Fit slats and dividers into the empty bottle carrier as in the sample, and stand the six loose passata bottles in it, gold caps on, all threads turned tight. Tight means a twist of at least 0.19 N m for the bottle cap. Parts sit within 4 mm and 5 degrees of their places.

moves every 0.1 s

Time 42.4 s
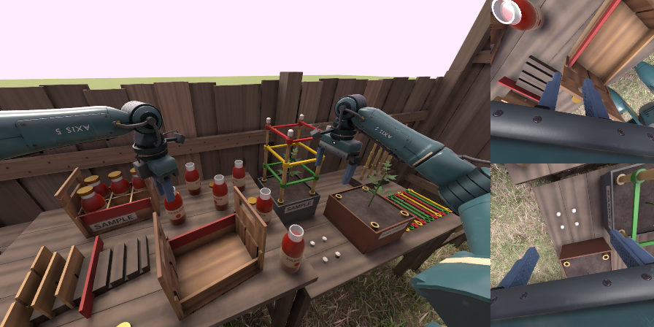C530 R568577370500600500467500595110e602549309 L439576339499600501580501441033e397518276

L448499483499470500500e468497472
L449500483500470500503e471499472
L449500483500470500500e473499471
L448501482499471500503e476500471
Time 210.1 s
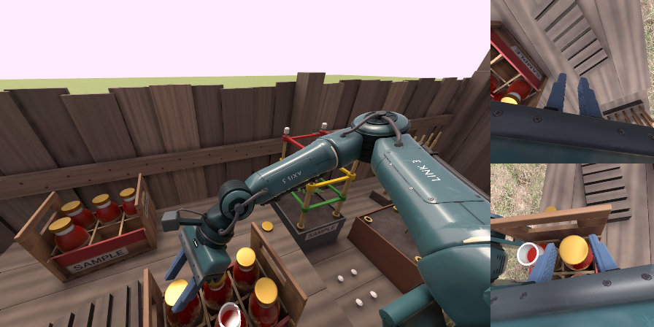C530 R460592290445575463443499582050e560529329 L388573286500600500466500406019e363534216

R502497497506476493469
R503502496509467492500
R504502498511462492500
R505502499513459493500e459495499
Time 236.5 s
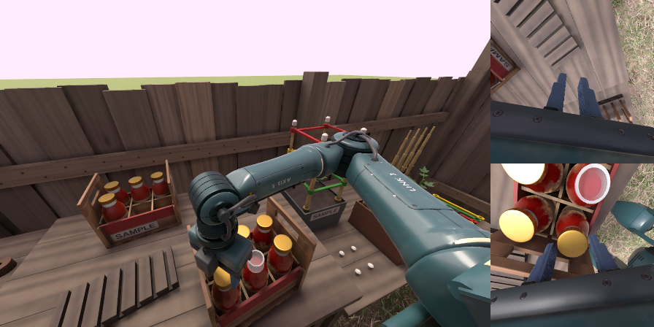C530 R484595299500600501584500446051e551540331 L388573286500600500466500406019e363533216

R500509500
R500506500
hold
hold
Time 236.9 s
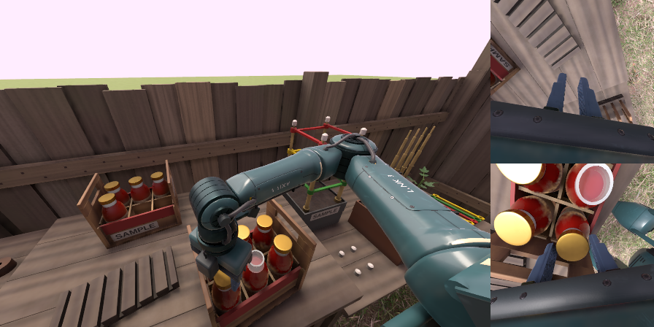C530 R484597299500600501584500446051e551541331 L388573286500600500466500406019e363533216

R500500500500500500460
R500500500500500500460
R500500500500500500460
R500500500500500500490
R500500500500500500490
R500498500500500500490
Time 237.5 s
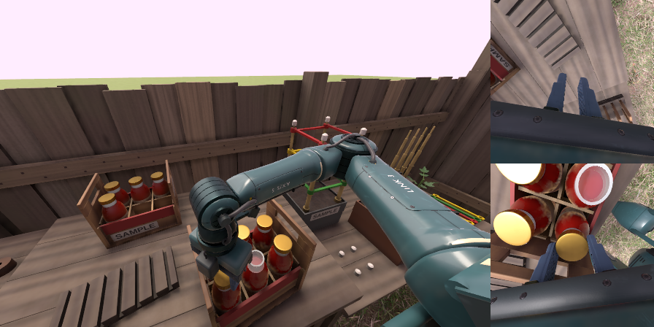C530 R484597299500600501584500447045e551541331 L388573285500600500466500406019e363533216

R500496501
R500496502
R500497503
R500500502
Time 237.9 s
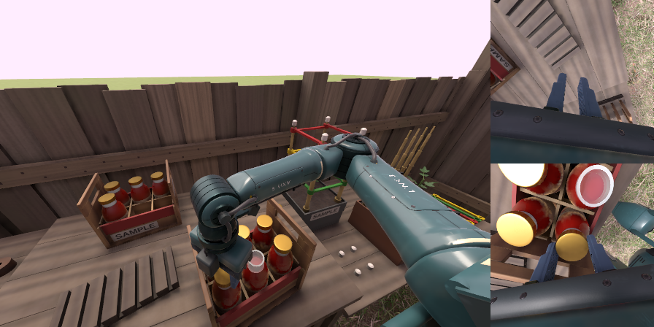C530 R484597300500600501585500447045e552541331 L388573285500600500466500406019e363533216

R500502501500501500510
R500501500500501500506
R501501500500500500500
hold
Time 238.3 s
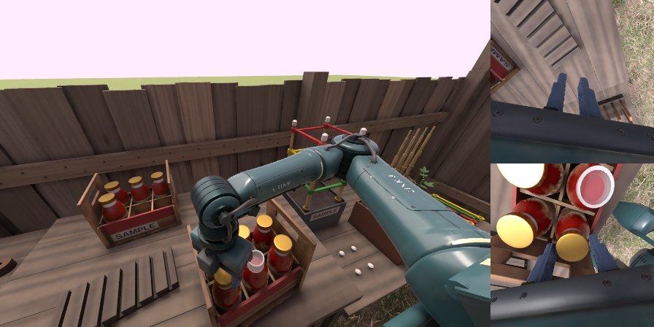C530 R484597300500600501584500446051e552541331 L389573286500600500466500406019e363533216

hold
hold
R500489500e501491500
R501476502500499500500e503482499
R505465512500497500500e512481498
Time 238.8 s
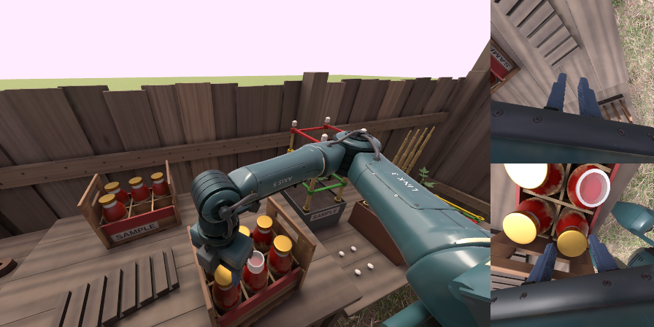C530 R484593300500600501585501447051e553538331 L388573286500600500466500406019e363534216

R511462522500494500503e521483496
R518471535500490500500
R524485544500487500500
R526495549499486500500
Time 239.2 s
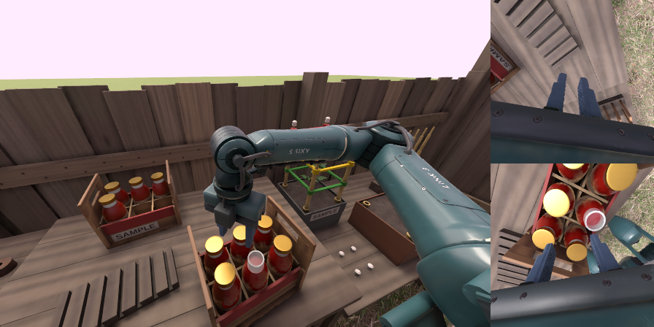C530 R492581314500600501591501459054e565534329 L388573286500600500466500406019e363534216

R526499550500486499504
R526500550500486499500
R526501549500486500500
R526501549501485500500
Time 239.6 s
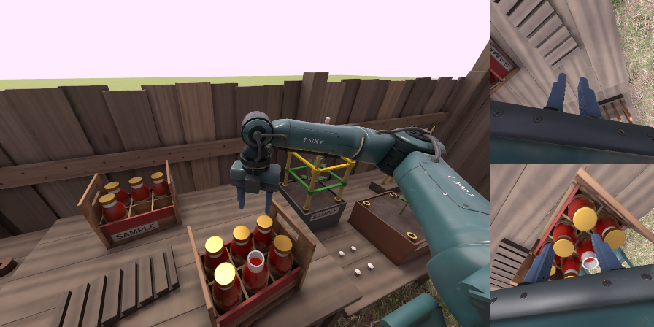C530 R503581335500600500598500478058e577537326 L388573286500600500466500406019e363534216

R526501550501485500504
R526501550500485500500
R526501550500486500500
R526504549501486500500
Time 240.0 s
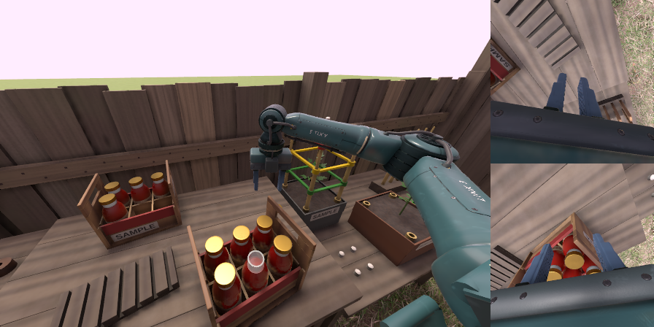C530 R515581357500600499600500500062e581539324 L388573286500600500466500406019e363534216

R525509549501486500505
R524516547501486500500
R522523545501487500500
R520533539501488500500
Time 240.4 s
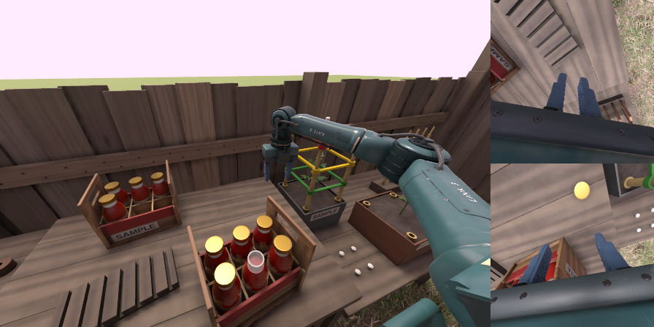C530 R526587377500600500598500519067e579541325 L388573286500600500466500406019e363534216

R516541534501490500500
R512548526501492500500
R508552518501494500500
R504553511
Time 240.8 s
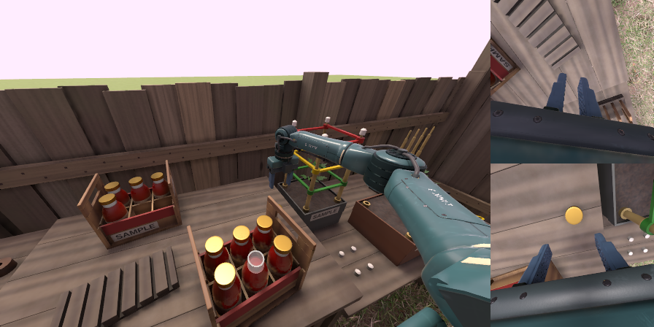C530 R532606389500600500595500531067e574549327 L388573285500600500466500406019e363534216

R501551506501498500500
R500541502
R500528500
R500514500
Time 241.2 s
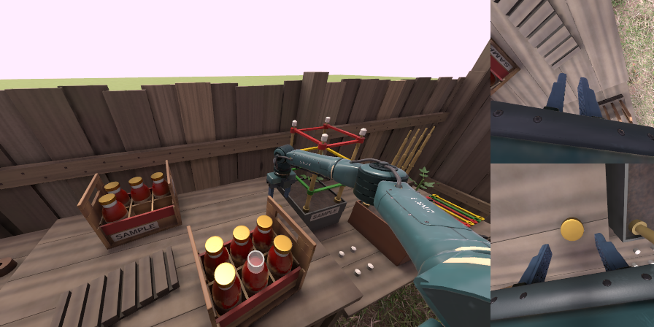C530 R532624390500600500595500533067e571557327 L388573285500600500466500406019e363534216

hold
R499500500
hold
R500501500500500500497
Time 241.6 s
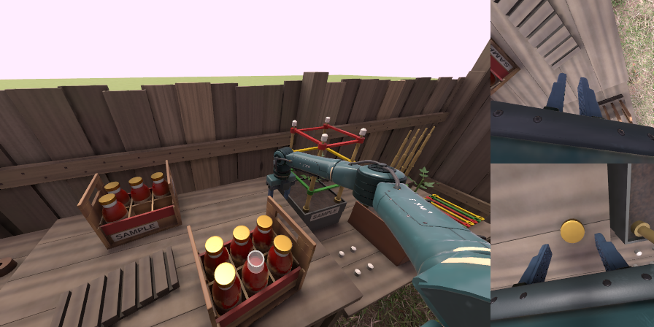C530 R532625390500600501595500533067e571557327 L388573286500600500466500406019e363534216

R500510500
R500519500
R500525500
R500525500
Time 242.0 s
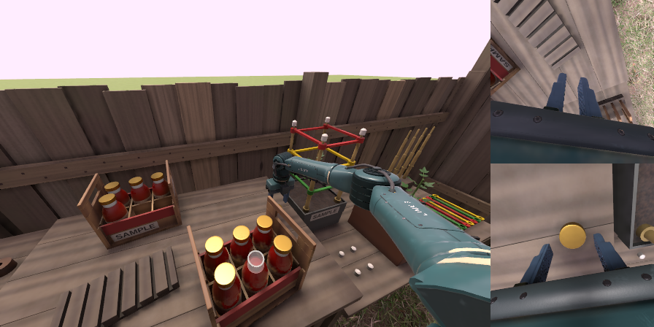C530 R532632391500600500595500533064e569560327 L388573286500600500466500406019e363534216

R500522500
R500517500500500500497
R500510500500500500497
hold
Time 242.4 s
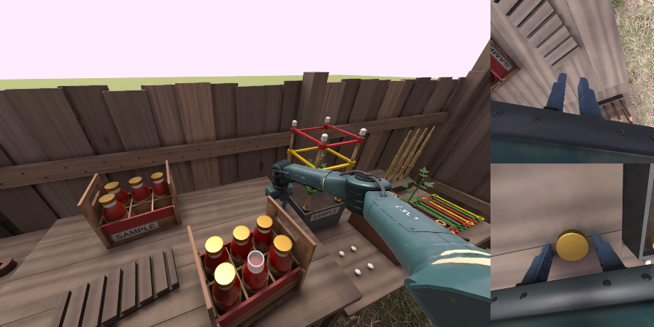C530 R532639391500600500595500533061e566564327 L388573286500600500466500406019e363534216

hold
R500500500500500500460
R500500500500500500460
R500500500500500500460
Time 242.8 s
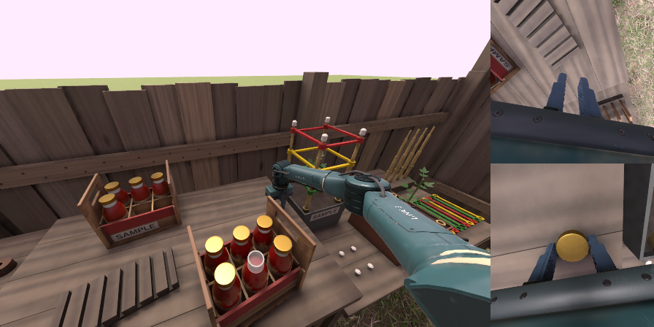C530 R532640391500600500595500533045e566564327 L388573286500600500466500406019e363534216

R500500500500500500460
R500500500500500500490
R500500500500500500490
R500500500500500500490
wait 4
R500490500500496500500
